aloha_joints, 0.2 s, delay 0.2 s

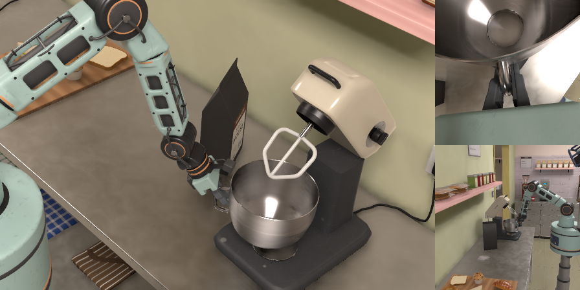R joints 43 54 -8 111 40 -19 -8, 369 -502 160, 10 -56 -82, -99 -17 0, 11. Torso joints 482. Camera -878 -709 1360, 76 15 -63, 25 -97 7
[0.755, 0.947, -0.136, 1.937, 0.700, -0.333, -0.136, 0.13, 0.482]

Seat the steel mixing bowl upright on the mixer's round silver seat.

[0.797, 1.005, -0.125, 1.875, 0.659, -0.357, -0.121, 0.00, 0.482]
